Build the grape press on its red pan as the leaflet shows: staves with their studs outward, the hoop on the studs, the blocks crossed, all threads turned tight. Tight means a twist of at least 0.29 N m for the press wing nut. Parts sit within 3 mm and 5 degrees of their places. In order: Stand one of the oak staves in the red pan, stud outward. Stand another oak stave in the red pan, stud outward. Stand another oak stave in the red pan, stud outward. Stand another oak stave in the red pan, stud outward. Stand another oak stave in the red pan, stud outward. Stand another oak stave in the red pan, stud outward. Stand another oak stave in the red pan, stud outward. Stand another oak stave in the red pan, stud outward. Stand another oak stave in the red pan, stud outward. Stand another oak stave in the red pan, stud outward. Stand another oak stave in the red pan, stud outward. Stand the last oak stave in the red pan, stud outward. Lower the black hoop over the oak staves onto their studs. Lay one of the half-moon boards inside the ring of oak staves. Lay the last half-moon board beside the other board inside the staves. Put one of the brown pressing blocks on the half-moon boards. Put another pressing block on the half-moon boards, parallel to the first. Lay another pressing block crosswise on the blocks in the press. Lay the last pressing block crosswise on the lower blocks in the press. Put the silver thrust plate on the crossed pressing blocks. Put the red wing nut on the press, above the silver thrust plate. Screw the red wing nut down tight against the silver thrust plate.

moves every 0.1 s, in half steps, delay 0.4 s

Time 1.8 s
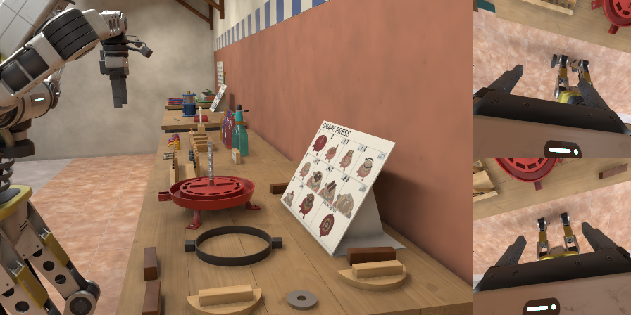C513 R418528536500600500514500401110e417486465 L394518614500600500515500401110e333477649

hold
L500500503500498500500
L501502508498494499500
L502504520498486499500
L500508534498476496500
L501514545497466495500
L501520555494458495500
L500528562493450496500e472546524
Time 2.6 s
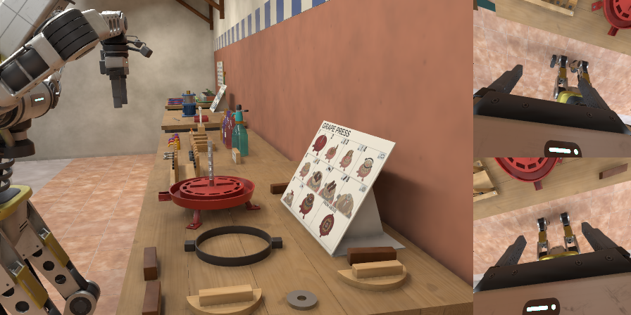C513 R418528536500600500514500401110e417486465 L394518615500600499518499402110e333478650

L500538565493446496500
L502548564491442498500
L504558558489440501500
L507568550487440503500
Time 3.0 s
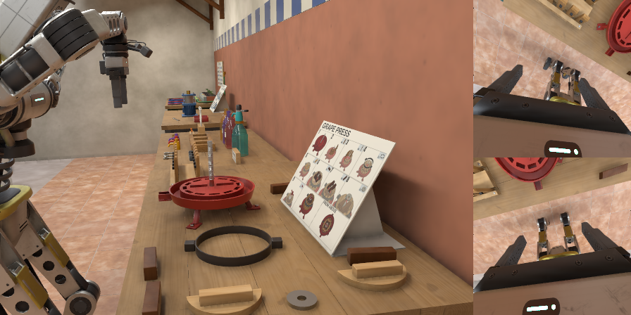C513 R418528536500600500514500401110e417486465 L395521625504600496544495410110e329485654

L514576540489442507500e509586523
L521582525490446509500e522580518
L528584510491450511500e534578515
L535582495495454512500e544580510
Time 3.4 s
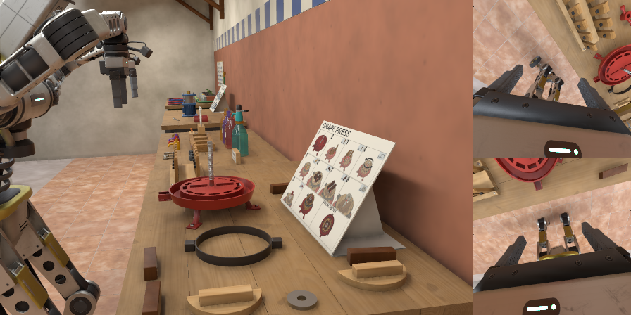C513 R418528536500600500514500401110e417486465 L395531637507599492574489434110e325499660

L540578484498460512500e553574505
L545570475502466510500e558560499
L545558467506470508500e562552494
L544548463509474508500e562538492
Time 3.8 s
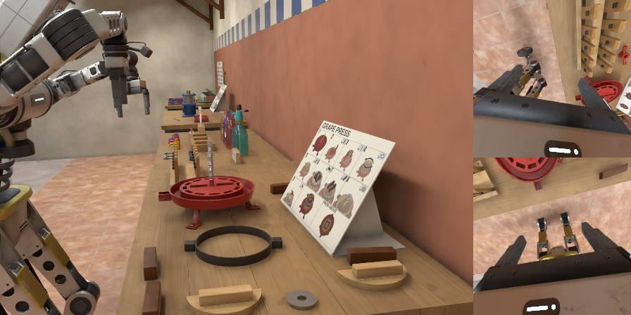C513 R418528536500600500514500401110e417486465 L400550643505599486596491474110e329517664

L542540462511478506500e561528489
L539530465510482503500e554522488
L534524468510486501500e546512489
L526516475510490501500
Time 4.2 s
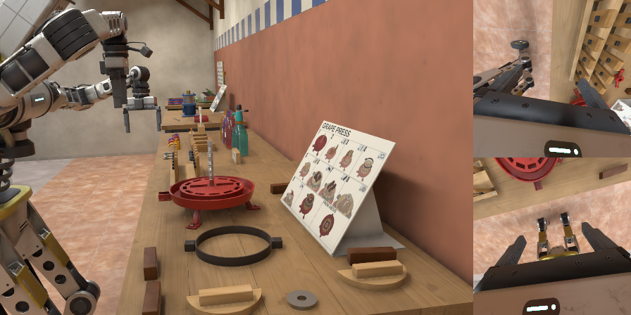C513 R418529536500600500514500401110e417486465 L410564637501599489600499499110e342531664

L519510480508492499500
L513506487
L505504494501498498500
hold
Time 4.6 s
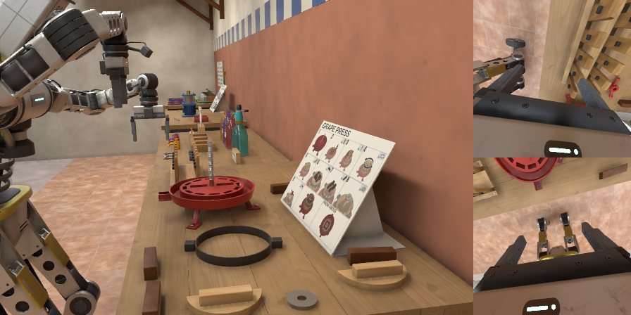C513 R418529536500600500514500401110e417486465 L417570631500600496599501510110e354536662

hold
hold
B498500495
B493500482
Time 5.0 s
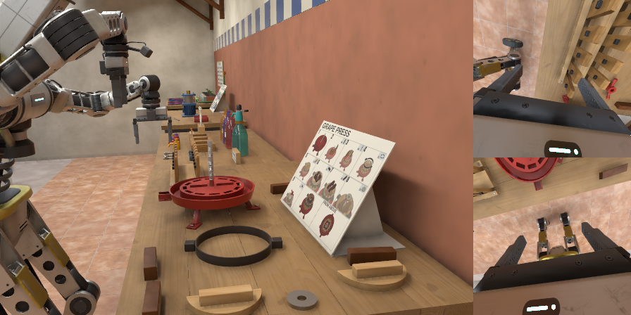C513 R418528536500600500514500401110e417486465 L420572628500600500599500515110e359538660

L501498498 B485500464
B478501449
R498498496 L500498497 B474502441
R498500499 B475502440
B478501446
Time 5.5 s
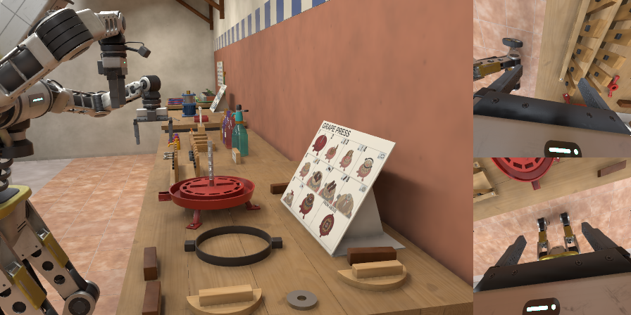C513 R417529533500600500511500401110e414486463 L421572624500600500599500511110e360538659

B483500459
B490500477
B501500490
R503500503 L500502503 B516500487
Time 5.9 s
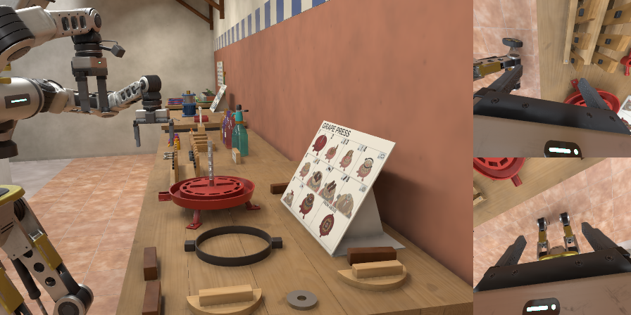C513 R406528520500600500496500400110e391486450 L425572609500600500600500496110e371538652

B532500473
B545499458
L505502497 B553497449
B556497446
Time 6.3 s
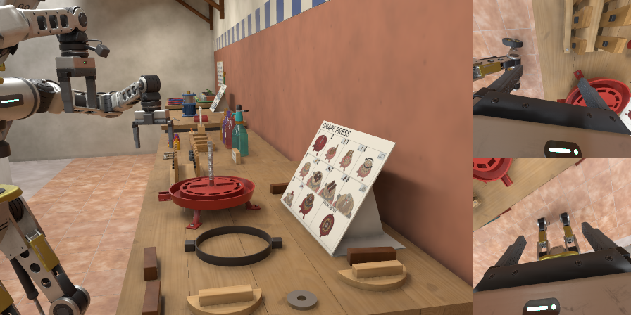C513 R400528513500600500487500401110e379486445 L427572600500600500599500487110e376538648

B554497448
B546498455
B534499467
L496498502 B518499482
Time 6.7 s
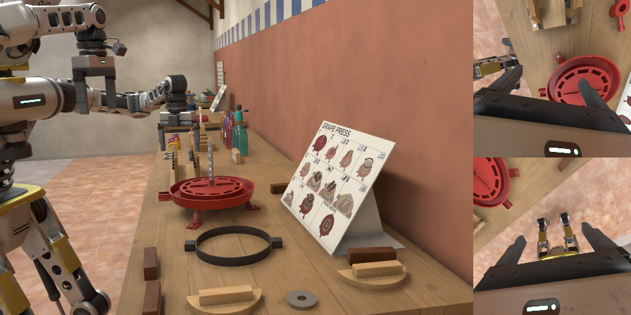C513 R417528499500600500474500403110e387486436 L454572582500600500597500474110e406538638

L496498505 B505500498
B502500514
B506500530
R504502501 L502502501 B511500543
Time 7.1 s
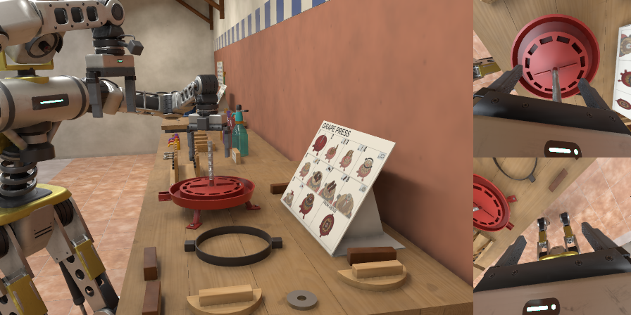C513 R430529483500600501463501407110e393486423 L478572561500600500593500463110e439538621

R504502501 B515501554
B517501563
L500500503 B519501570
B519501573
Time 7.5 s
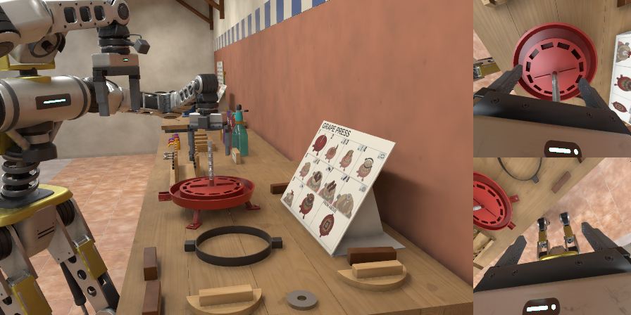C513 R434528487500600500468500405110e398486424 L477572568500600500595500468110e438538623

B519501573
B518501569
B517501562
B514501552
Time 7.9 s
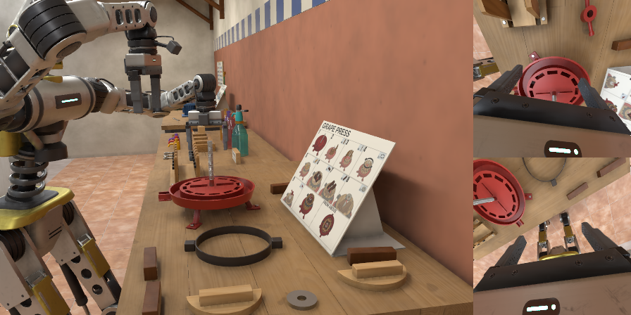C513 R445529499500600500484500401110e423486432 L474572586500600500599500484110e425538635

B510501540
L500500497 B506500526
B503500512
R500500497
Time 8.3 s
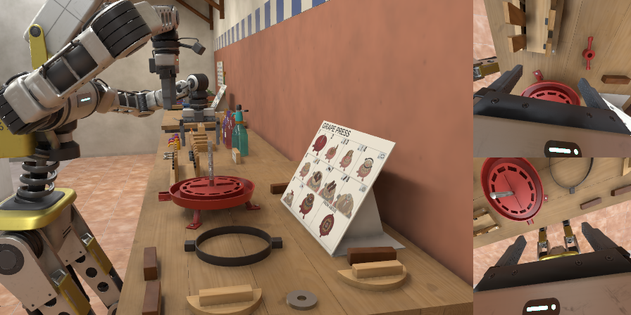C513 R456529516500600500505500400110e448486445 L466572607500600500600500505110e408538645

L501500498
hold
hold
hold
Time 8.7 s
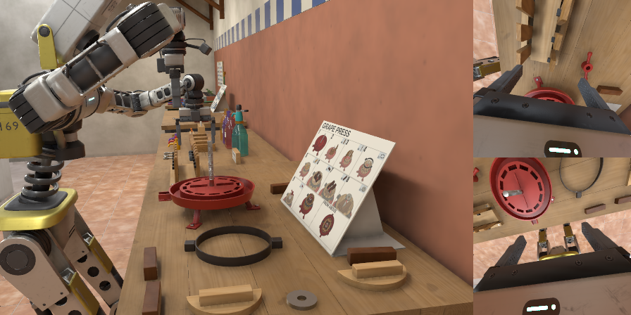C513 R459529524500600500514500401110e457486453 L461572615500600500599500514110e400538648

R497498485 L500510503500500500460
R494496466 L498520506500498500460
R487492437 L498528506502498501460
R482490409 L499530502500500500460
R477488387e458516397 L500524500500500500500
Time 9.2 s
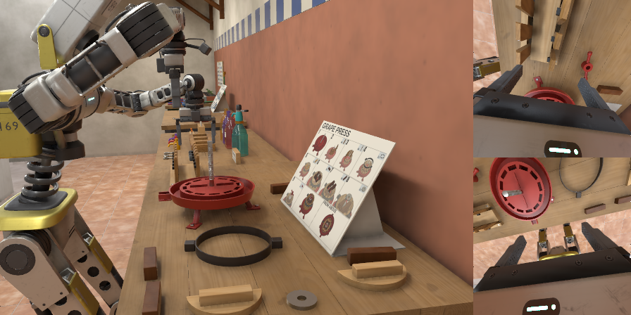C513 R459529524500600500513500401110e457486453 L462572615500600500599500514110e401538648

R476488376e446524390 L500514500
R474486372e436532392 L500506500
R476486373e430538400
R475488380e428542414
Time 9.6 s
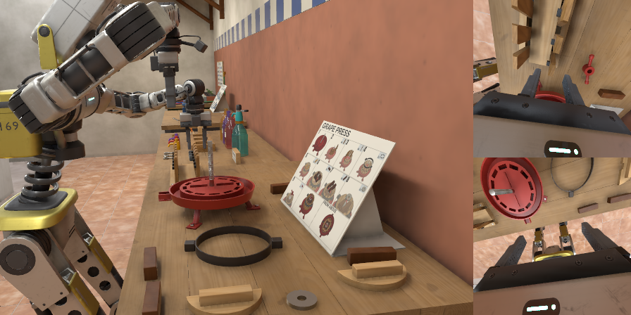C513 R457527511500600501513501401110e454488440 L461578616500600500599500514030e399539648

R477492393e430542428
R484500416
R487508440e454524467
R493510468e470512480
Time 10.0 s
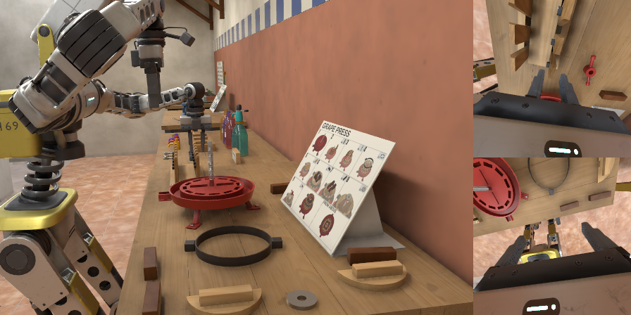C513 R452524484500600501513501401110e441495417 L461579616500600500599500514030e399539648

R497510485
hold
hold
hold
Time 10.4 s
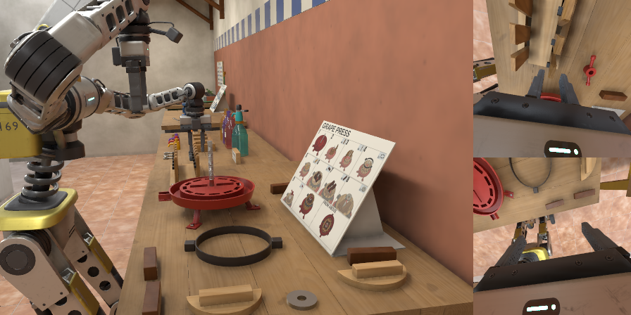C513 R448524465500600501513501401110e428503405 L461579616500600500599500515030e399539648

L500514500
L500530500
L500542500
L500544500
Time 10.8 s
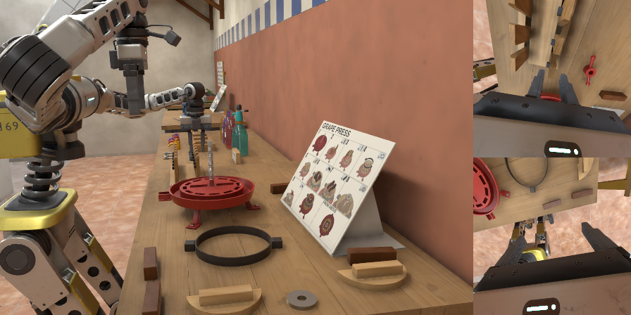C513 R448526463500600500513500401110e426504403 L461579616500600500599500515030e399539648

L500534500
L500520500500500500470
L500508500
hold
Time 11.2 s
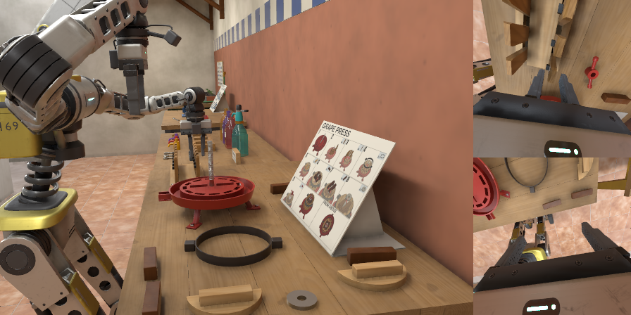C513 R448526463500600500513500401110e426504403 L461584616500600500599500514030e398541648

hold
L500498500
L500486500
L498466499
